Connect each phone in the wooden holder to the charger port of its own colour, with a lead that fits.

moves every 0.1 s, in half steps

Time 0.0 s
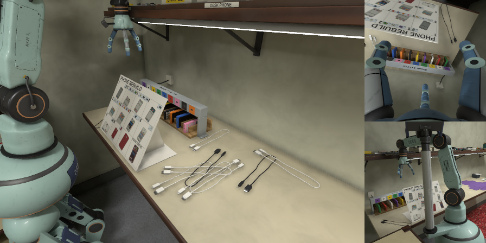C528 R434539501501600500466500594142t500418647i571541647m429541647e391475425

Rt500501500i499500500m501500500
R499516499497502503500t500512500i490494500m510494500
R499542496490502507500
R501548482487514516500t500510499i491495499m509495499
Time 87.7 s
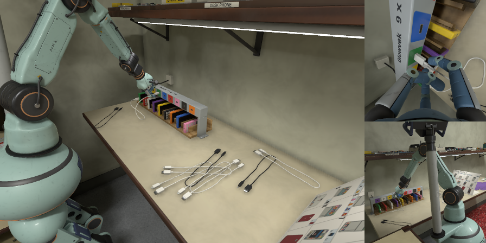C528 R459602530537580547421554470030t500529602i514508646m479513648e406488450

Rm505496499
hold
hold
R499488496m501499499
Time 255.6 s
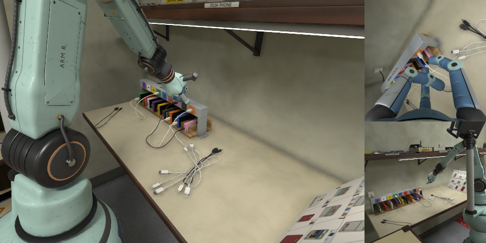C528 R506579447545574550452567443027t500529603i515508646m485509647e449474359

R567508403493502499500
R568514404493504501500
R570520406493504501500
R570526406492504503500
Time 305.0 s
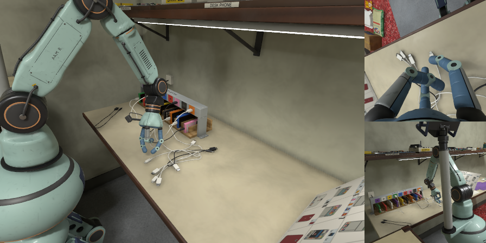C528 R467620417491587451516549586027t500529603i516508647m484509647e433492423

R501494504504464501500
R504492504504464501500
R503492503503464500500
R503492503503464500500
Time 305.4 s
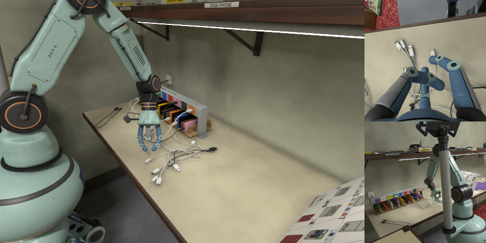C528 R468618418503588453491547588027t500529603i515508647m484509647e429489422

R503494506504462501500
R504492507503462503500
R503492506501462501500
R504492504501462501500
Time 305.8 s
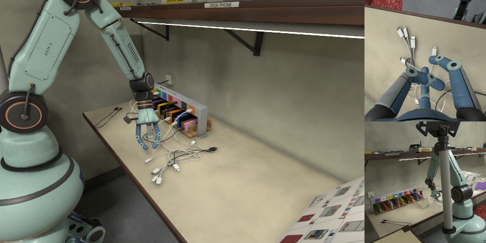C528 R469617420515589458466545583027t500529603i515508647m484509647e424486420

R503494503503464503500
R503494506503464503500
R503494506501464501500
R503492506501464501500
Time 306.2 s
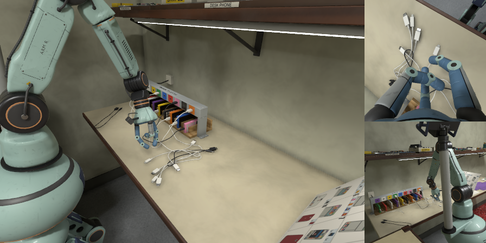C528 R470616421523590464447543573027t500529603i515508647m484509647e421483418

R504492504501464501500
R504494504501464501500
R504494504500464503500
R503494503499464501500
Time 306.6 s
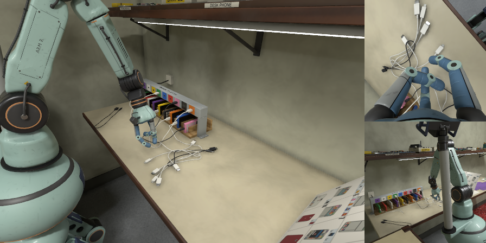C528 R471614422531591473426541554027t500529603i515508647m484509647e418481415

R503494503500464500500
R503492506501464501500
R503494506500464503500
R503494506499462501500
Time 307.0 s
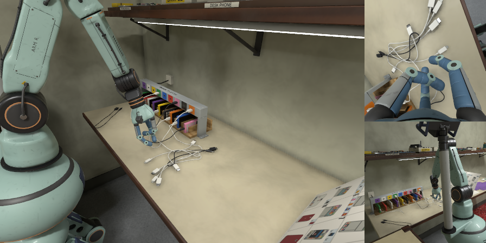C528 R472613423536592482414540531027t500529603i515508647m484509647e415479412

R504494504499462501500
R504494504499464501500
R504494504500464500500
R504494504499462499500
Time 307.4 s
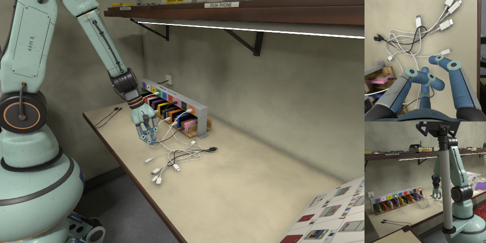C528 R473612425539592491408539506027t500529603i515508647m484509647e413477409

R501494504497462500500
R503494506497464500500
R504494504499464501500
R503494503499464501500
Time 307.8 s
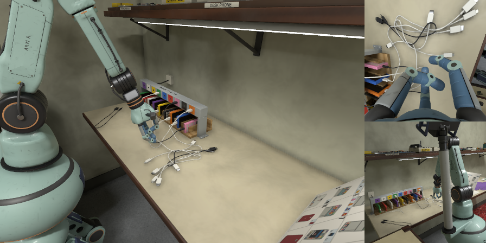C528 R473611426540592500410539483027t500529603i515508647m484509647e412476407

R503496503497466500500
R501496504497466500500
R501496504497464500500
R503494503497462500500
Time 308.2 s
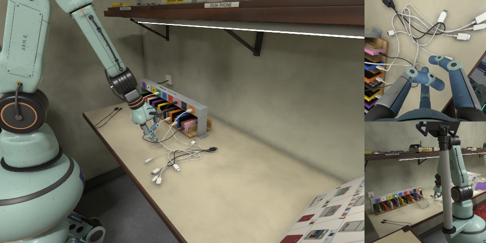C528 R474610427538592509419538456027t500529603i515508647m484509647e411476405

R503494503496462499500
R504496504496462499500
R504496504497462500500
R501496504497464500500
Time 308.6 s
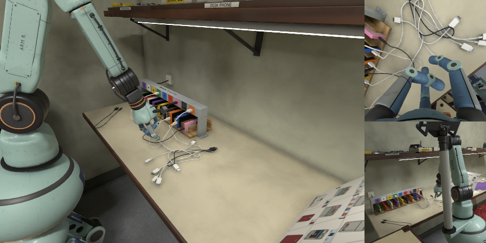C528 R474609428535592516433537436027t500529603i515508647m484509647e411476404

R500496503496466499500
R503498503497466497500
R503498503499464499500
R503498503497464500500
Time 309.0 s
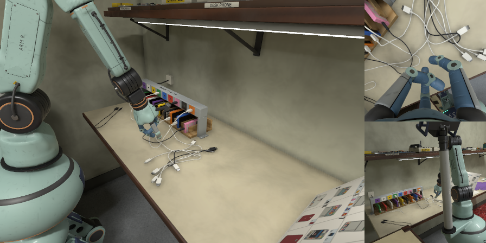C528 R475608429530592524455536418027t500529603i515508647m484509647e412476403

R500498503496464499500
R500498503496464499500
R500498503496462499500
R501500501497462500500
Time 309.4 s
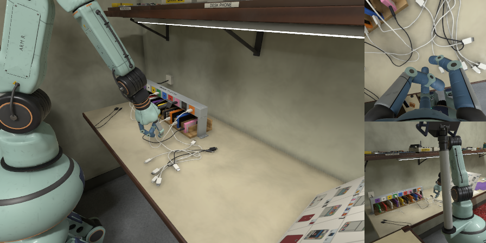C528 R474608430523593528480533408027t500529603i515508647m484509647e414476402

R501500501497464500500
R503500503496464499500
R500500503496466499500
R500500503497466500500
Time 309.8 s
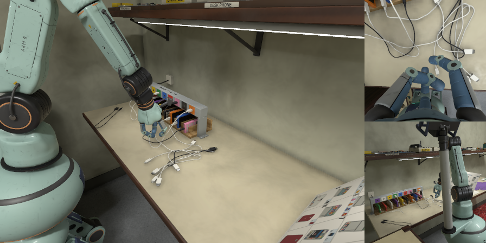C528 R475608430516594531506530405027t500529603i515508647m484509647e416477402

R500500500497464500500
R501500501497462500500
R500500503497460500500
R500502500497462500500
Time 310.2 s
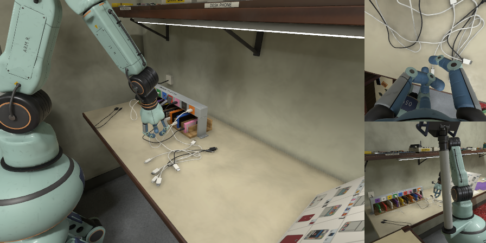C528 R474608431507595532532528410027t500529603i515508647m484509647e420478402

R500502500497464500500
R500502500496464501500
R499502501496464501500
R500502503497464500500
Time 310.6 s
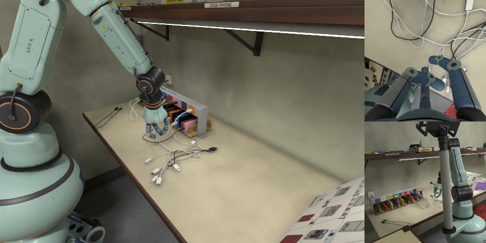C528 R474609431498595530556526421027t500529603i515508647m484509647e423480403

R499502501497464500500
R499504501496466501500
R499504501496466501500
R500504500497464503500
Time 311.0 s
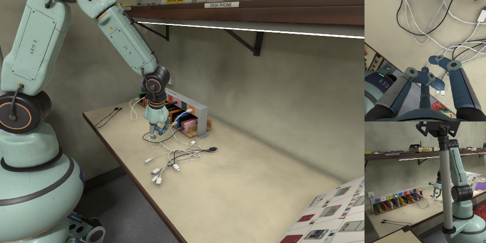C528 R474609431490596525574524438027t500529603i515508647m484509647e426482404

R499502499497464503500
R499504499496466504500
R499504501496466504500
R499506501496464504500
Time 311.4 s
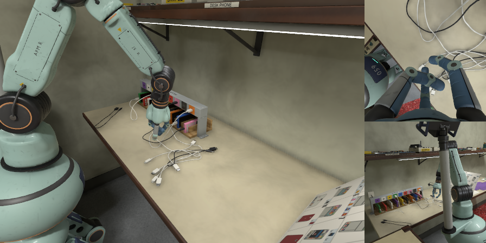C528 R473610431481596519587525459027t500529603i515508647m484509647e429484406

R497506500496464504500
R499502499497476503500
hold
R500500500
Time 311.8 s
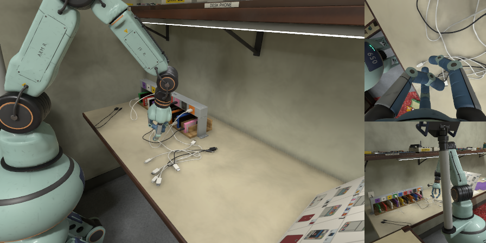C528 R473611430476596513593527474027t500529603i515508647m484509647e431486408

hold
R501500501500498500500
R500502503499486501500
R500504503497474503500
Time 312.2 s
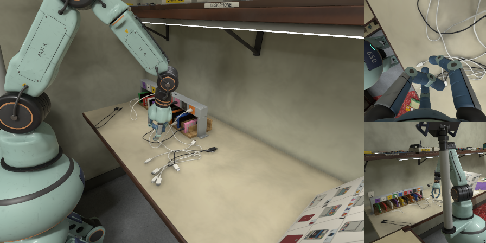C528 R473611431476596513593527476027t500529603i515508647m484509647e432486408

R499506501496466504500
R497508500494462506500
R497508500496462507500
R499508499496464507500
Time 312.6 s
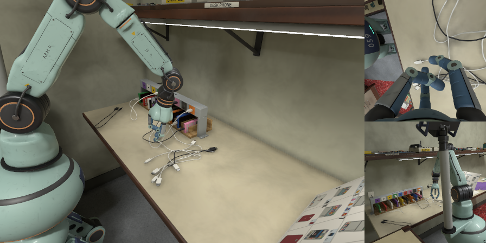C528 R472612431470595501595530503027t500529603i515508647m484509647e435489411

R497508497494464509500
R496508499494466509500
R496508499494468509500
R497508500493468510500
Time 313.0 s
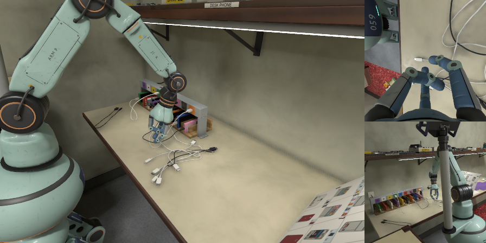C528 R471614430465593489589537525027t500529603i515508647m484509647e438492415

R496510499493466510500
R497512497493466510500
R497512497492466511500
R496512499492468511500
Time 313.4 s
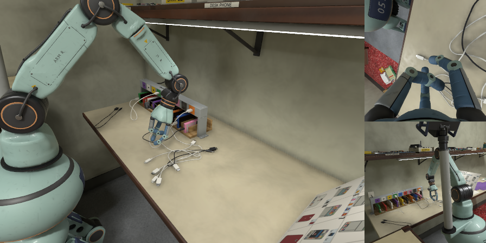C528 R470616429462590476579544543027t500529603i515508647m484509647e441497420

R496512499492468511500
R497512497492468514500
R496514496492470514500
R496516496490474513500
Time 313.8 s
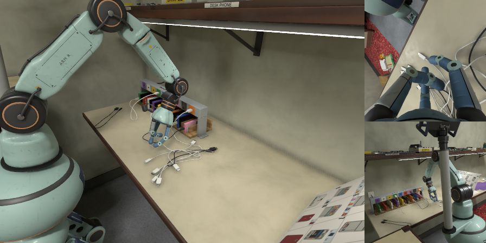C528 R470618428461584462562554557027t500529603i515508647m484509647e443502425

R497520494493484510500
R497524492496494507500
R499516493
R500506497499500501500
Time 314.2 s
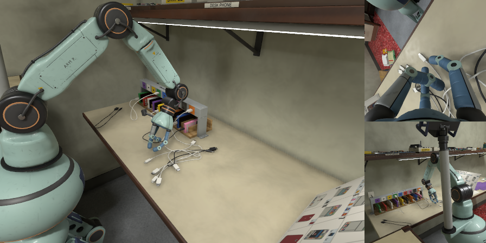C528 R469623426460579454552561560027t500529603i515508647m484509647e446506427

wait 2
R500500500
hold
R500502497
R500512489
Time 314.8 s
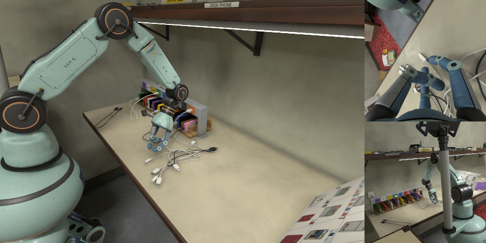C528 R469623426460579454552561560027t500529603i515508647m484509647e446506427

R501524479
R501530473500502500500
R503530475
R501524484
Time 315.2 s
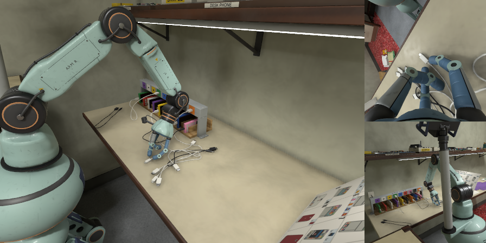C528 R469629421459579454552561559027t500529603i515508647m484509647e449509426

R500520494
R500516500
R500514500i500502500m501502500
R499512499i500505501m501505501
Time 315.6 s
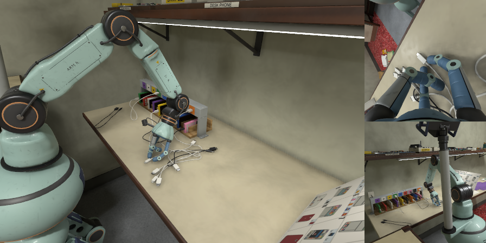C528 R470632421459579454553561559023t500529603i515504645m486504645e451511427

R499512499i500510501m500510502
Ri500515503m499515503
Ri500519503m499519504
Ri500524504m498524505
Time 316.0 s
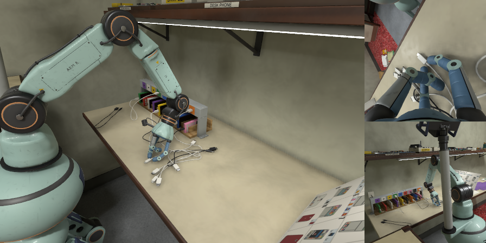C528 R469631420459579454552561559024t500529603i515506645m486505645e451511427

hold
Ri489496499m510496499
Ri478489488m522489488
Rm521490487
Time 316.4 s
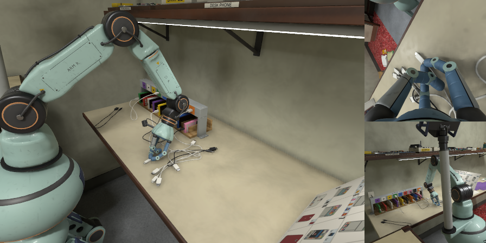C528 R470633421459579454552561559010t500529603i505500643m495500643e451511427

Ri488496493m512496493
R499500499500500500500i486496491m515496491
Rm515496491
hold
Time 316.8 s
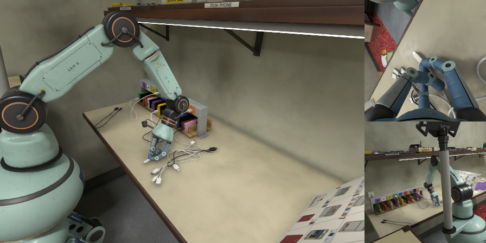C528 R469633420459579454552561559011t500529603i506497642m495497642e451512427

hold
Ri485498491
hold
hold
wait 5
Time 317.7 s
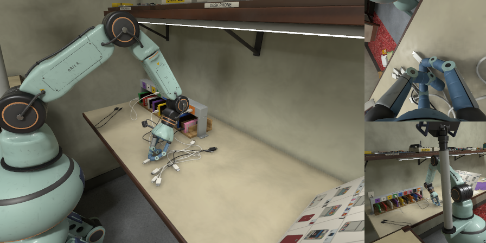C528 R469633420459579454552561559011t500529603i506497642m495497642e451512427

hold
hold
hold
hold
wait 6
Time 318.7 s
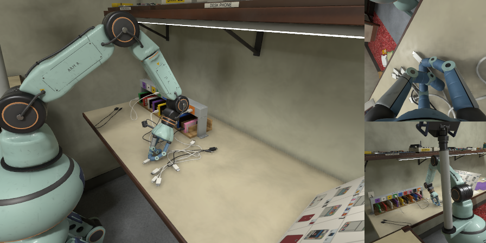C528 R469633420459579454552561559011t500529603i506497642m495497642e451512427

hold
hold
hold
hold
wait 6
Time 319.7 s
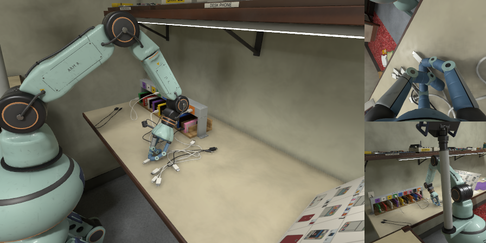C528 R469633420459579454552561559011t500529603i506497642m495497642e451512427

hold
hold
hold
hold
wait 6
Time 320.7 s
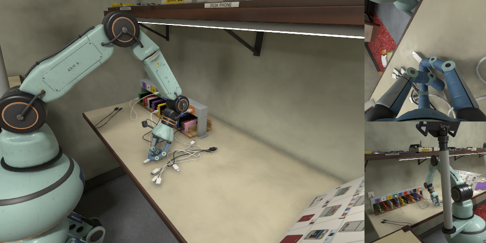C528 R469633420459579454552561559011t500529603i506497642m495497642e451512427

hold
hold
hold
hold
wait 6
